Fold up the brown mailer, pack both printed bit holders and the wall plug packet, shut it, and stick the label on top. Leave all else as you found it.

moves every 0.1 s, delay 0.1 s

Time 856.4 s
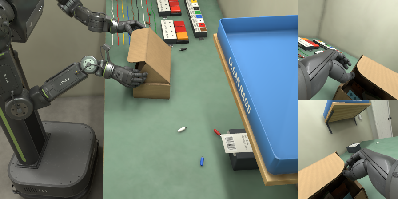C546 R491711488581540544553485416005t513530603i518550605m504546605r489543602l477545591e378720458 L488708549573540445435514425030t513481604i518437605m503439605r489442602l477441592e399710616

L503467515512521507500t500518500i500485500m500483500r500480500l499481498e526455548
L515458502517529510500t500512500l501488498
Rt500501499i500496499 L519455496519532511500m500494500l501495498
L517456490520534510500
Rt499502499 L513461482519534508500
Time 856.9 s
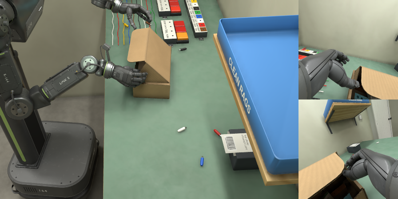C546 R492711488581540544553485416005t513530604i518549605m504546605r489542602l477544591e378720458 L491693551542562434411517459064t513499605i518422605m503422605r489422602l477422591e413688633

Ri500497499 L506472465517534502500
L500484448515533497500
L496496437512531493500
L495503435510527492500e536501463
L495509440508522493500
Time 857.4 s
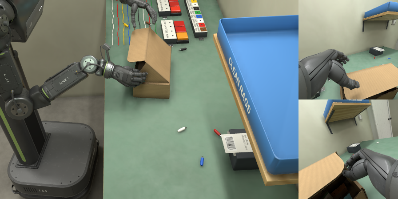C546 R491711488581540544553485416005t513530604i518549605m504546605r489542602l477544591e378720458 L491688531513576436403523507065t513499605i518422605m503422605r489422602l477422591e430681626

L496513448506516493500
L497511464
L498506481501504497500
hold
hold
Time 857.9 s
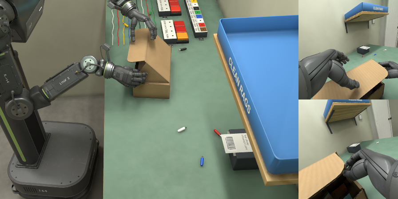C546 R491711488581540544553485416005t513530604i518549605m504546605r489542602l477544591e378720458 L491691517509579439407528522065t513499605i518422605m503422605r489422602l477422591e436683617

hold
hold
hold
L500500500
hold
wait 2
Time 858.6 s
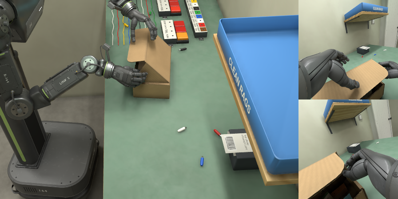C546 R491711488581540544553485416005t513530604i518549605m504546605r489542602l477544591e378720458 L491692517509579439407528522065t513499605i518422605m503422605r489422602l477422591e436683617

R498499499t500502500i500498500 L500502501
R498498499t500501500i500499500 L500504502
R498498498t500499500i500501500m500501500r500501500l500501500 L500507503500500501500
R496497498m500502500r500502500l500502500 L500507504
R488495497t500498500i500502500m500503500r500503500l500503500
R478493493t500498500i500503500m500503500r500503500l500503500e484498490
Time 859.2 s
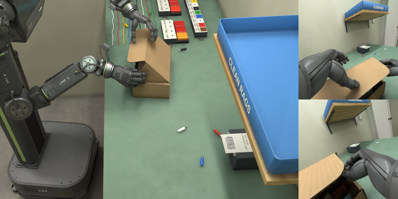C546 R490710487580540544553485416009t513527604i518550605m504547605r489544602l477546591e377720457 L492694518508579439406527522065t514499605i518422605m503422605r489422602l477422591e435683618

R469491481t500494500i500507500m500507500r500507500l500506500e474495478 Lt499501500
R468491470499498500500t499490500i500510500m500512501r500511500l500515500e472489464 Lt498501500
R486493468495488505500t499492500i500508500r500515500e494477438 L499500499
R509496474491477511500t499496500l499511500e524460417
R528497478487468516500l500504500
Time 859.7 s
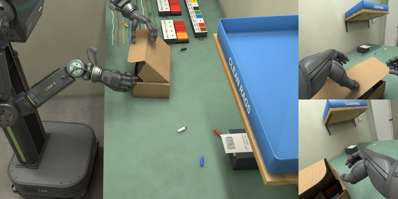C546 R482707478573546551563484424029t513518604i518560605m504560606r489559602l477561591e373714438 L491694518508579439406527522065t512500605i518422605m503422605r489422602l477422591e435683618

R534498480485465518500l500502500
R536497481484465518500
R537498484484465517500 Lt500499500
R544500492484465514500 Lt500498500
R553504503483465511500 Lt500499500
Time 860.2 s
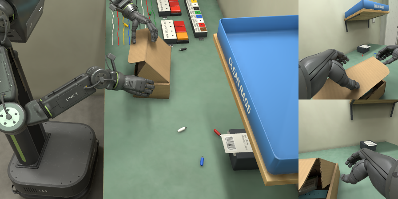C546 R497709472527573563595492468030t512518604i518560605m504560606r489561602l477563592e398685413 L492694518508579439406527522065t512500605i518422605m503422605r489422602l477422591e435683618

R561507517482466507500
R565509528482467505500
R562510532483469503500
R558510533484471502500
R543511537487477501500 L499502501500500500500
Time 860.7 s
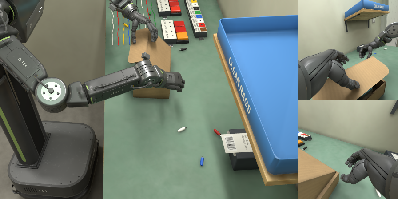C546 R522714481494587548599498516030t512518604i518560605m504560606r489561602l477563592e430677434 L492694518508579439406527522065t513500605i518422605m503422605r489422602l477422591e435683618

R524515546491486500500 L499505500501500502500
R508518552495494500500 L500509500501500503500
R500520554 L500511499501500504500
R495518548 L501512499501500504500
R491514537 L502513499501500504500
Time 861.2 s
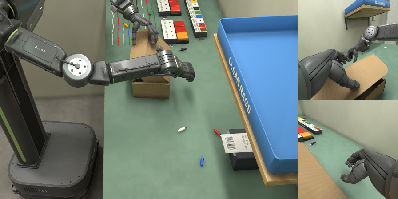C546 R528722501488591540596500529030t512518604i518560605m504560606r489561602l477563592e440676454 L492698518505580440405523523065t513499605i518422605m503422605r489422602l477422591e435684617

R489509523 L502510500
R492504512 L500506500t498500500
R495501504
Rt502498501
L499500500
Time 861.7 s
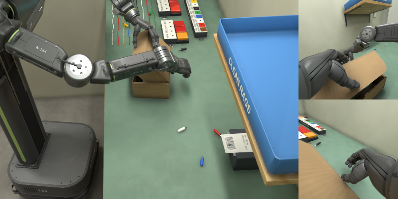C546 R525724506488591540596500529027t511520604i518560605m504560606r489561602l477563592e439678454 L493701518503580440405520523065t513500605i518422605m503422605r489422602l477422591e435684616

Rt502497501
Rt502496500 L500502499500500501500t498499500
L501506499501500502500
Rt503496500 L503510499501500502500
L504511499
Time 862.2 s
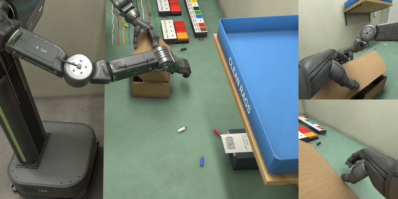C546 R525724507488591540596500529028t512520604i518560605m504560606r489561602l477563592e439678454 L493702518501581441404518523065t513500605i518422605m503422605r489422602l477422591e435684616

Rt503495501 L505512499
L505512499500500499500
L505511499t498498500
Rt502495500 L506511500
L505511500499500498500
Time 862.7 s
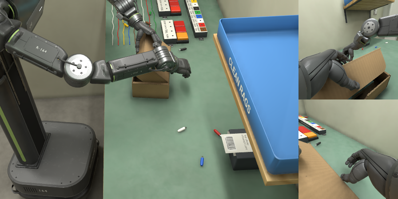C546 R525724507488591540596500529029t513519605i518560605m504560606r489561602l477563591e439678455 L496707518501581441404518523068t513502604i518422605m503422605r489421602l477422591e435686615

L502512500498500494500t498496500
L497512500497500491500t498494500
L494512501497500489500
L491511501497500489500t498493500
Rt502494501 L490511502496500489500
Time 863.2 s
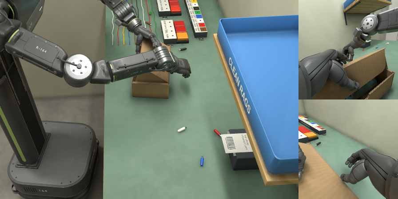C546 R525724507488591540596500529029t513518604i518560605m504560606r489561602l477563592e439678455 L495712518510579439407529523067t512501604i518422605m503422605r489421602l477422591e431691615

L490510501496500491500e484514503
L493506501497500494500t499494501
Rt501497500
Rt501499500 Lt500495501
hold
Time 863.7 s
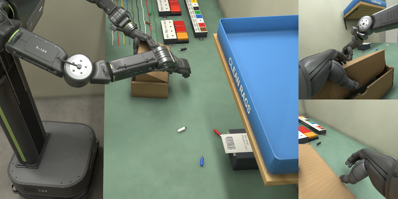C546 R525724507488591540596500529032t514515605i518560605m504560606r489561602l477563592e439678454 L493714518516576437410537522066t511500604i518422605m503422605r489420602l477422591e427694616

Rt500499500 Lt501494501r501502501
Rt500500499 L497500501500500501500t501500501i500494500m500494500r501497501l500494497
Rt500501500 L494500504501501505500t501502501r501495500
L491500505502501510500t501503501i500495500r500494500l500494497
Rt499500500 L490501504503501515500t500501500
R499495492t499501500 L490503503504500517500t499501500m500499500l500498499
R500485478500501500500 L490506501505500518500t500502499l499498499
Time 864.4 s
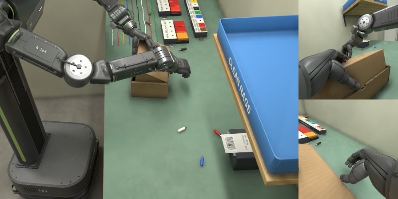C546 R525724507488591540596500529031t513516605i518560605m504560606r489561602l477563592e439678454 L490714520506579439406525524076t513504605i518416605m503414605r491411602l478417588e429690618

R499476462500502500500 L491508500505500516500m500502500r499504501l498498499
R497472449t500501500 L493510499504500514500m500503500r498505501l498497499
R492472443500501499500e488489462 L494510499503500510500t500501500r498507501
R488472440500501498500 Lr498509502l500498499
R478475442499502495500 L497499500r497510502
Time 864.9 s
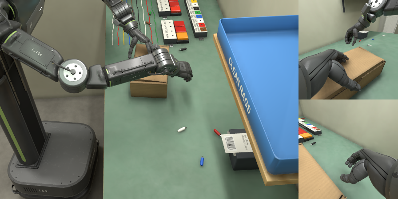C546 R525715489489591540596500527030t513518605i518560605m504560606r489561602l477563592e435674440 L487718520490582444403506525078t513506604i518416605m504416605r491409601l476415587e432687617

R465480448497504490500 L497490500500500500500m500499500r497511503l500501500
R451486454495507484500 L498483500499500498500r497512503
R441490461494509480500 L498477500498500496500
R435492465494509477500 L498479500r501498499
R433493468494509477500 Lr501495499
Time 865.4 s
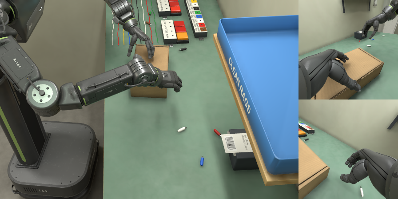C546 R509708467511593535597481518030t513518605i518560605m504560606r489561602l477563592e410675413 L487712520492582443403508525078t513506605i518416605m504415605r488421603l476416587e433686618

R445495476495507481500 L499495500500500499500
R466497488
R486499497499501495500
hold
hold
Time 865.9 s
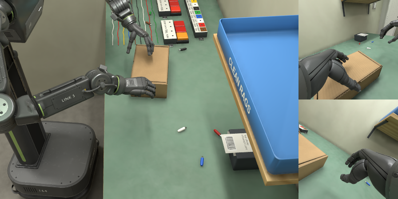C546 R493706458533590528592462512030t513518605i518560605m504560606r489561602l477563591e392673405 L487710520493582443404509525078t513506605i518416605m504415605r489416602l476416587e433686618

hold
hold
R498499501 L498499501
R498499502 L498499502
hold
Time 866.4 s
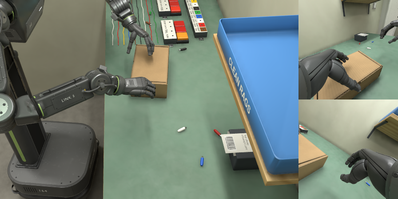C546 R493706458533590529592462512030t513518605i518560605m504560606r489561602l477563592e392673405 L487710520493582443404509525078t513506605i518416605m504415605r489416602l476416587e433686618

hold
hold
hold
B502497500
B507489500
B514477500
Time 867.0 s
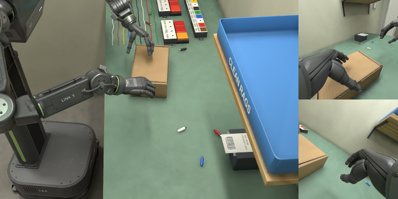C546 R493706458533590528592462512030t513518605i518560605m504560606r489561602l477563592e393673403 L487710520493582443404509525078t513506605i518416605m504415605r489416602l476416587e434686617

B521464500
B527454500
B531448500
B532446500
B532446500
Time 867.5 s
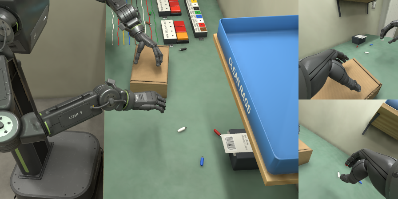C546 R504706435533590529592462512030t513518605i518560605m504560606r489561602l477563591e405673379 L498710497493582443404509525078t513506605i518416605m504415605r489416602l476416587e445686592

B530450500
B526457500
B520466500
B513478500
B506490500
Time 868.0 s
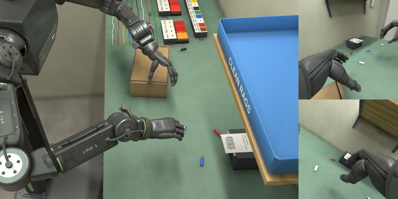C546 R516707411533590529592462512030t513518605i518560605m504560606r489561602l477563592e415673357 L509711473493582443404509525078t513506605i518416605m504415605r489416602l476416587e455685571

hold
hold
L499499501
hold
hold
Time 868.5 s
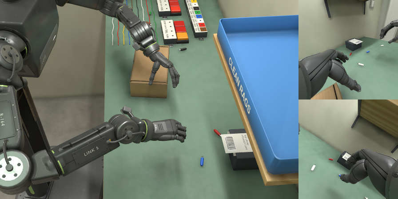C546 R516706411533590528592462512030t513518605i518560605m504560606r489561602l477563592e415673357 L509710473493582443404509525078t513506605i518416605m504415605r489416602l476416587e456686571

hold
hold
hold
hold
hold
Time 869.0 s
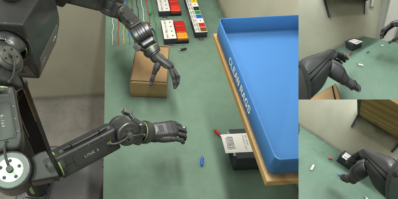C546 R516706411533590529592462512030t513518605i518560605m504560606r489561602l477563591e415673357 L510710472493582443404509525078t513506605i518416605m504415605r489416602l476416587e456686570

hold
Lt504498501i500498499l500499500
Lt526483501i501490496m500493500r500497499
Lt546458490i503475487m500480497r499490497l498496498
Lt545436474i504469480m500466489r498473489l495491494
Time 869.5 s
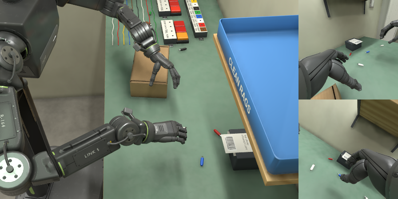C546 R516706411533590529592462512030t513518605i518560605m504560606r489561602l477563592e415673357 L510710472493582443404509525075t527499606i518410603m504411605r489414602l476415587e456686570

Lt518427461m500468485r497472486l492486489
Lt491442465r498479488l493487488
Li501495495m500491493r498491493
Li501497496m500493493r499492492
Lt493496498l499497497
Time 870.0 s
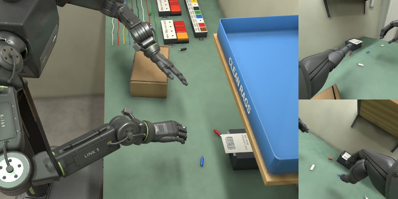C546 R516706411533590529592462512030t513518605i518560605m504560606r489561602l477563591e415673357 L510710472493582443404509525025t551415564i522381584m503375590r486383587l468399574e456686570

Re500507503
R499499501e498519508 Li500499499m500499499
Re496530513 Ll499499499
Re495539519 Ll499499498
Re495544524
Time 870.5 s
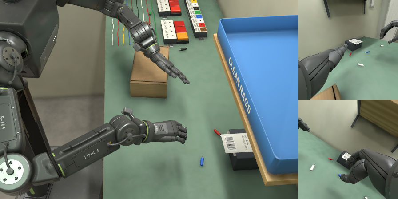C546 R516706411533590529592462512030t513518605i518560605m504560606r489561602l477563591e414681360 L510710472493582443404509525025t547413562i522379581m503371585r485378582l466396571e456686570

Re496547530 Ll500499499
Re498548537 Ll500499499
Re501548543
Re503545547 Ll500499499
Re504532536
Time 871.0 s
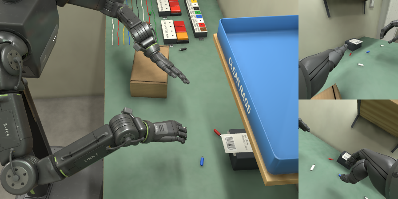C546 R516706411533590529592462512030t513518605i518560605m504560606r489561602l477563592e412701375 L510710472493582443404509525025t547413562i522379581m503371586r485378582l466396571e456686570

hold
hold
R499499500
hold
hold
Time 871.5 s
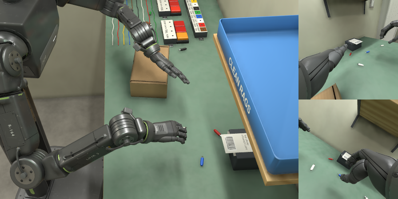C546 R516706411533590529592462512030t513518605i518560605m504560606r489561602l477563592e413705380 L510710472493582443404509525025t547413562i522379581m503371586r485378582l466396570e456686570

R516501517497503493500t500496500i500504500m500505500r500504500l500504500
R534502533494507487500t500495500i500505500r500505500l500505500
R548502547492509482500
R552502551492510480500
R552502550491510478500
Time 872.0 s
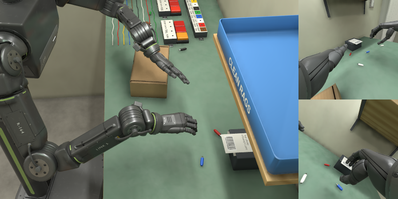C546 R530707423550584519585448507039t513513605i518565605m504565606r489566602l477568592e421711395 L510710472493582443404509525025t547413562i522379581m503371586r485378582l466396570e456686570

R550505544491510477500
R539514521493508476500
R526526494495506475500
R510534467498504477500
R501535454499502480500
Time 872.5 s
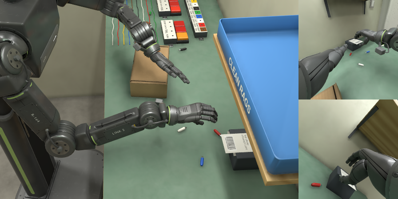C546 R547714429577564506563423504040t513513605i518565605m504565606r489566602l477568592e425715414 L510710473493582443404509525025t547413562i522379581m503371586r485378582l466396570e456686570

R501529454500501484500
R505521463500500488500
R506512478
R503505490
hold
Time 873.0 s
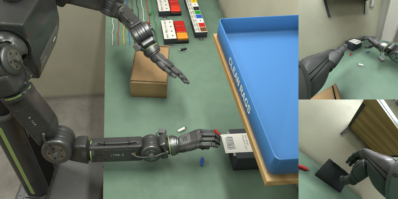C546 R549722415586550506550414504040t513513605i518565605m504565606r489566602l477568592e426714408 L510710472493582443404509525025t547413562i522379581m503371586r485378582l466396570e456686570

hold
hold
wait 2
R500499500
hold
R500499500
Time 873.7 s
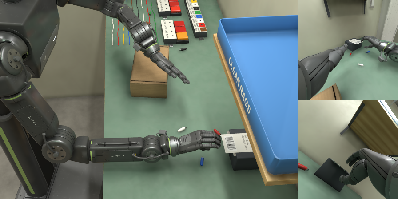C546 R549722415586550506550414504040t513513605i518565605m504565606r489566602l477568592e426714408 L510710472493582443404509525025t547413562i522379581m503371586r485378582l466396570e456686570

hold
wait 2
R504499500t500506500i500495500m500494500r500495500l500494500
R509500500
R512500500t500506500i500495500m500494500l500494500
R513500500t500505500i500494500m500494500r500495500l500495500
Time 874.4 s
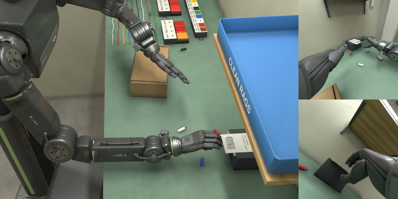C546 R552722415586550506550414504029t513518605i518561605m504560606r489561602l477562592e429712408 L510710472493582443404509525025t547413562i522379581m503371586r485378582l466396570e456686570

R513500501t500504500i500495500m500494500r500495500l500495500
R513499501t500504500i500494500m500494500l500495500
R513500501t500504500i500494500m500494500r500495500l500495500
R512500500t500504500i500494500m500494500r500496500l500495500
R509499500t500504500i500494500m500494500r500495500l500495500
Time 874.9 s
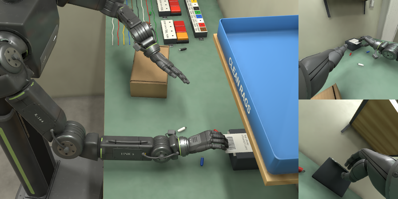C546 R558723415586550506550414504015t513524605i518552606m504551606r489554602l477555592e435709410 L510710472493582443404509525025t547413562i522379581m503371586r485378582l466396570e456686570

R504499500t500505500i500494500m500494500r500495500l500495500
Rt500505500i500494500m500494500r500495500l500495500
Rt500505500i500494500m500499499r500495500l500495500
Rt500505500i500494500r500495500l500495500
Rt499505500i500498499r500495500l500495500
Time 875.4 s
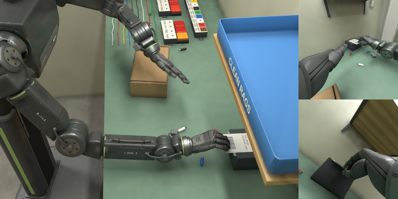C546 R559722415586550506550414504003t513531605i518546607m504547606r489547602l477547592e437708410 L510710472493582443404509525025t547413562i522379581m503371586r485378582l466396570e456686571

Rt499505500r501495500
Rt500503499i499494498r501494500l500495500
Rt501506497i499491497m500498499r500494500l500495500
Rr500499499
Ri499493498r500497499l500498500
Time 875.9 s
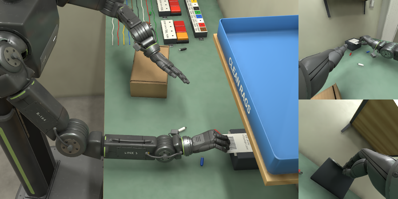C546 R560722415586550506550413504000t513532604i518544606m504545604r489543603l477540592e437708410 L510710472493582443404509525025t547413562i522379581m503371586r485378582l466396570e456686570

Ri499494498r501496498
Rr501498499
hold
hold
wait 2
Re501501508
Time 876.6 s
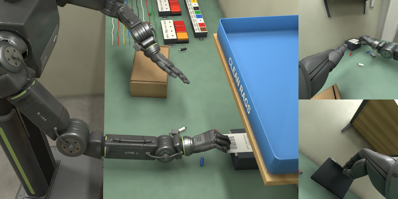C546 R560722415586550506550413504000t513533604i518545606m504546605r489543603l477540592e437708410 L510710472493582443404509525025t547413562i522379581m503371586r485378582l466396570e456686571

hold
Re501502515
Re502502516
hold
R497499500e502501514 L500500502501502499500
